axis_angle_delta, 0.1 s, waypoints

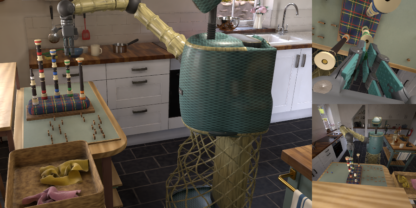R 757 -279 332, 0 0 -100, 11 -99 0, 8. Base. Camera 724 1599 741, -22 -91 -36, -97 23 1

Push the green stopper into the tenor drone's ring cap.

position: 1.3 0.1 -0.7; rotation: -0.09 -0.96 -0.25 0.2; gripper: 0.0
base: 0.0 0.0 0.0
